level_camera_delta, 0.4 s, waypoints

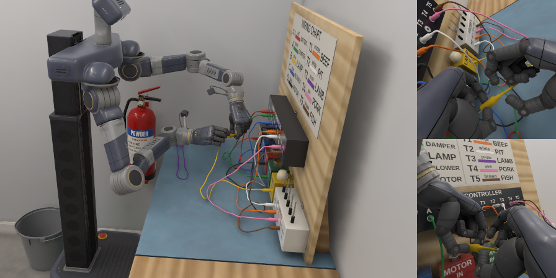R 120 616 1387, 94 28 19, 33 -64 -70, 11, tips 18 29 107, 18 66 108, 6 44 74, -10 40 66, -21 39 60. L 147 626 1405, -2 100 3, -35 -3 94, 0, tips 18 -36 106, 19 -56 107, 7 -45 63, -10 -43 56, -22 -42 51. Base. Camera 786, 3 41 91, 100 -7 0

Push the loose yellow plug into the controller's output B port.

R505504500500500500495t500505500i500495500m500500501r500500500l500500500 L500500500t502486492i503515490m500500500r500500500l500500500 B500500500
